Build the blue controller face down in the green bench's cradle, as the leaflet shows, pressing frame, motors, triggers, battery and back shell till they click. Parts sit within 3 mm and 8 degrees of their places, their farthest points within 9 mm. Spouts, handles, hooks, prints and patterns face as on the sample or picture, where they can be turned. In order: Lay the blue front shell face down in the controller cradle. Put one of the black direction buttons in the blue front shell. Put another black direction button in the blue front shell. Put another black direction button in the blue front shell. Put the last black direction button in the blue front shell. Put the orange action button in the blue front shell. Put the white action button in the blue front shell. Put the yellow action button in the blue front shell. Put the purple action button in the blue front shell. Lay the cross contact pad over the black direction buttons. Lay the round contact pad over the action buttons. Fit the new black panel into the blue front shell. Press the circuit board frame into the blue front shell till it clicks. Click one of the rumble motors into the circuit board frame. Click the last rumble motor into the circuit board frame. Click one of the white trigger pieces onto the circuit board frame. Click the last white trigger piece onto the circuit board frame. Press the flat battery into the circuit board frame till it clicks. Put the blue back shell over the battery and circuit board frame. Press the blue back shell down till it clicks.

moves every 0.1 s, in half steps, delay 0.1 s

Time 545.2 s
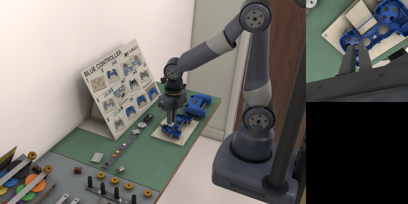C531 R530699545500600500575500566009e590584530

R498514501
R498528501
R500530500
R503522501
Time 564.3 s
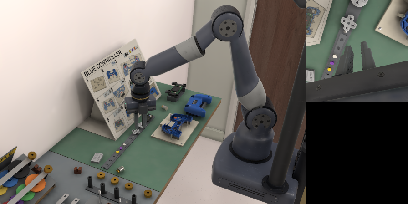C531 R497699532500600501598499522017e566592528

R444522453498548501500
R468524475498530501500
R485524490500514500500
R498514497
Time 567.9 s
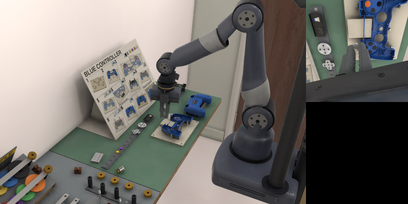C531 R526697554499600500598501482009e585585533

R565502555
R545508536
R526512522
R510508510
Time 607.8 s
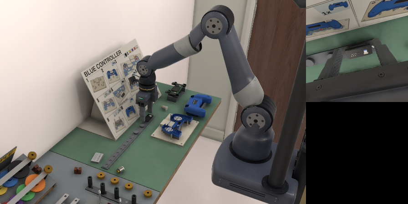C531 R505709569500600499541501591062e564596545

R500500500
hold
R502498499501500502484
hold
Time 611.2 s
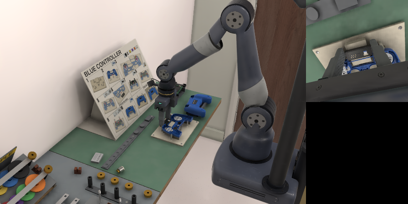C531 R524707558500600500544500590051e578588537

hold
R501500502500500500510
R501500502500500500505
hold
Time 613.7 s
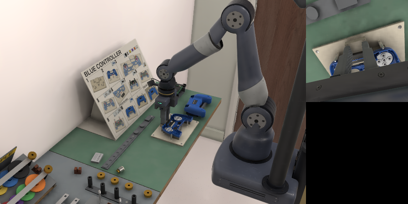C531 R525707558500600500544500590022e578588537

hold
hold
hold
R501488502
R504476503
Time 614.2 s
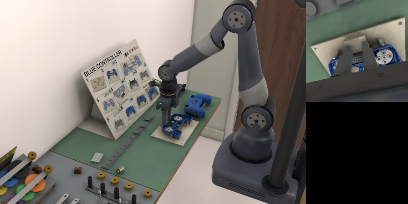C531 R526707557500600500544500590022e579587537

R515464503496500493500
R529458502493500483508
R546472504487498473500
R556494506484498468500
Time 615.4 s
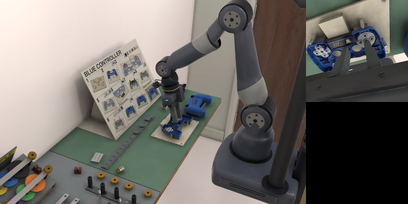C531 R538705559524596488544500590030e577588540

R502498503
hold
R501492502
R500482500502500503500
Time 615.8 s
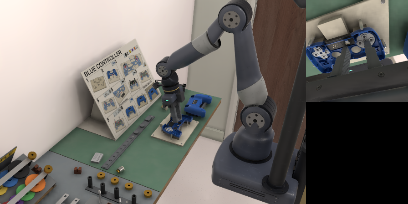C531 R538705559524596488544500590030e577589541

R498474501509500516500
R496472500514500529500
R497474499515500531500
R498480501512500525500
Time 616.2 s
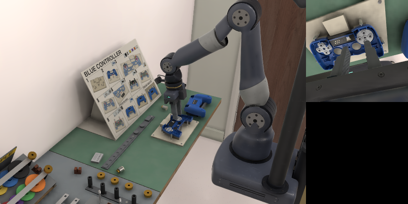C531 R537701559512599494544500590030e585585536

R498490501506500515500
R500496500
hold
hold
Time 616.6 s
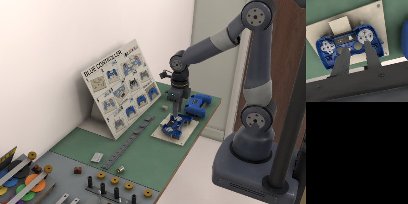C531 R537698559500600500544500590030e593583533

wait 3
R500502500
hold
hold
R503500501501500502500
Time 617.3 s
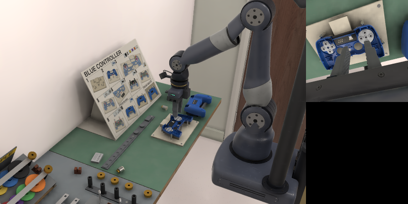C531 R537698559500600499544500590030e593583533

hold
R503504501495500491500
R503512498487500473500
R505520497484500468500
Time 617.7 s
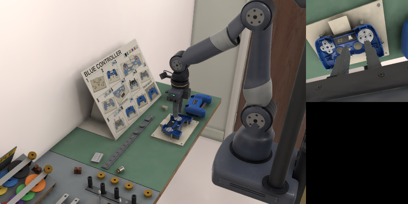C531 R537699559503600498544500590030e592583533

R506526499487500473500
R506524499492500482500
R502520499
R502512499499500498500
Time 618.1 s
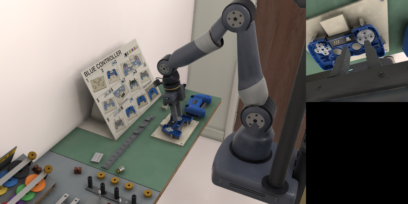C531 R538704559523597489544500590030e579588539

hold
R501500502
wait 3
R500500500
R500502500
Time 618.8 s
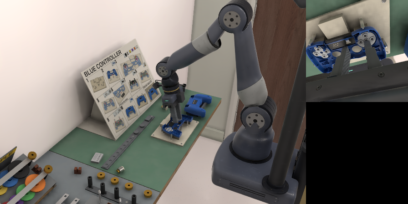C531 R538705559523597489544500590030e577588540

hold
hold
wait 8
R502500503
hold
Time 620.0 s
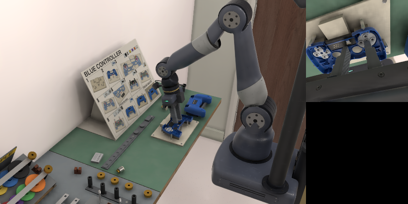C531 R538706559523597489544500590030e577588540

hold
R501500502
hold
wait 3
R502500499
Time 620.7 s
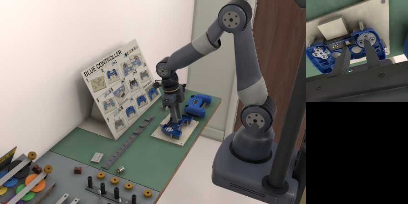C531 R538706559523597489544500590030e577589540

hold
hold
R500490500
R501478502501498502500
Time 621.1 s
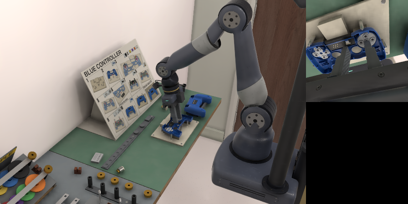C531 R538706559524597489544500590030e577589540

R500464509504494511500
R502458524506486519500
R503470555508468523500
R503488583505450522500
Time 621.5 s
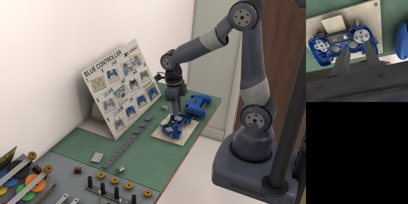C531 R538698563514599494536501593030e584586537

R501500584504448519500
R500502571503458517505
R500500550501470511500
R501500531501480506500
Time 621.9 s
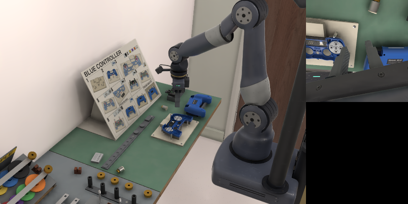C531 R538698579502600499502501600035e588585540

R501500513
R500500504501498502500
hold
hold
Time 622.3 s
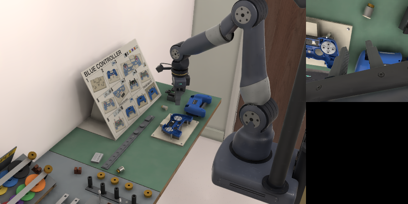C531 R538698582500600500496500600035e588585542

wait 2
R502500520500484500500
R503502546500464500505
R504504580500440500500
R502504606500422500500
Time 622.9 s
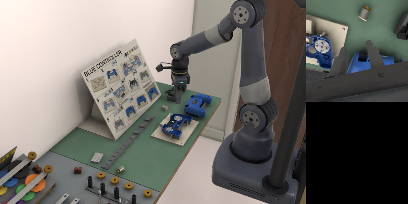C531 R538698587500600500483500599040e587586544

R504506622500412500500
R505506621500410500507
R506504605500422500500
R503504583501438502500
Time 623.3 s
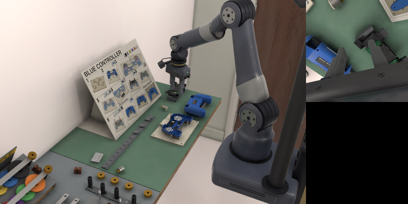C531 R539699612500600499428500569047e582592559

R502502556501456502500
R502500536500472500500
R500500516502486499500
hold
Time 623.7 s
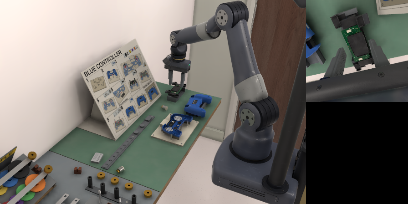C531 R539700626500600499408500540047e580597567

R502500499501500502500
hold
R502498499
hold
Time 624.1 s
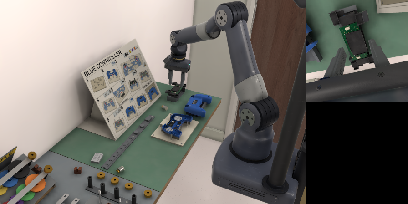C531 R540700626500600500408500538047e580597567

hold
hold
R501498497
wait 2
R500498500
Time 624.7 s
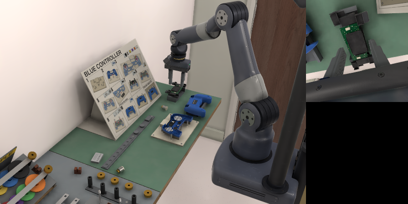C531 R539699626500600500408500538047e580597567

hold
R502506499
R502520499500498500500
R503526501500496500500
R503522501
R502514499
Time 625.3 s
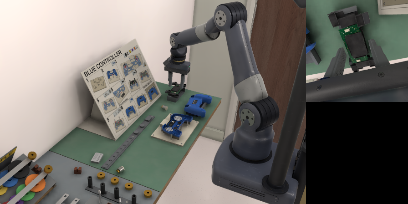C531 R539703626500600500407500537047e579598569

R501508497
hold
hold
R502498499500500500475
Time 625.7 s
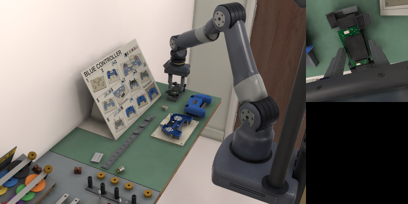C531 R539705626500600500407500537047e578599569

hold
hold
hold
hold
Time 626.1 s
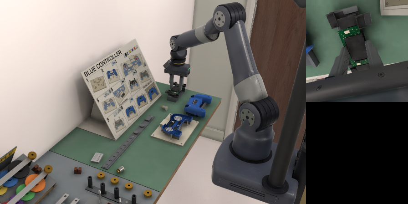C531 R540705626500600500407500537033e578599569

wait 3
R500488500
R500476500
R502462495
R501452486
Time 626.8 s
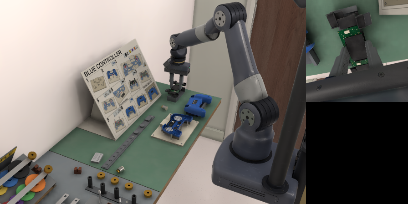C531 R539703626500600500407500537033e579598568

R499450453500502500500
R494454416
R492472392500502500500
R494490382500504500500
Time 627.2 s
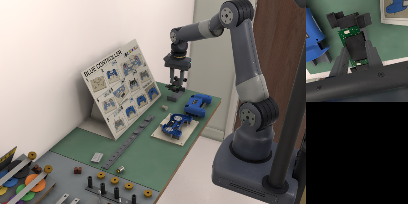C531 R539693616500600500407500538033e583592558

R494500378
R494500375497504499500
R493500376497504499500
R492500379500504500500
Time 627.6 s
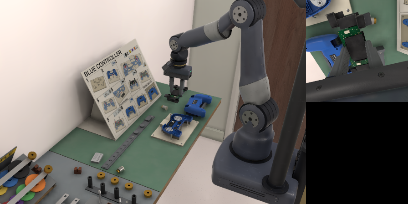C531 R537692590500600500408500540033e588586543

R493500380
R493500389498502501500
R495504409498502501500
R496508431
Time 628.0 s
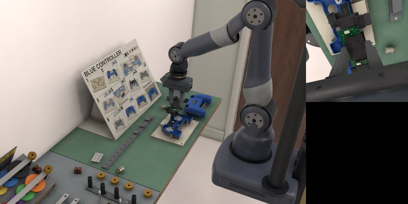C531 R536692564500600501409500542033e595583533

R496514456497502499500
R498518480
R499512494
hold
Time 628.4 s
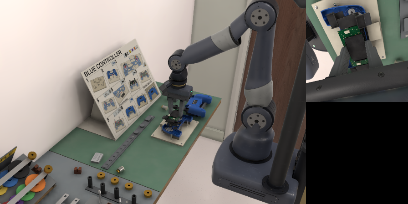C531 R535695554500600500410500543033e595583531

hold
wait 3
R502500503
hold
hold
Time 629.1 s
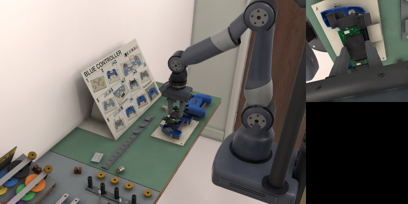C531 R535696553500600499410500543033e594583531

R500498500
hold
R500500500
R500512500
R500522500
R500524500
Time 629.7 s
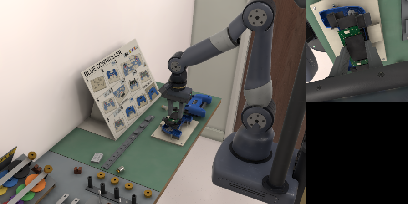C531 R535698553500600500410500543033e593583531

R503520501
R503510501
R503502498
R503500498
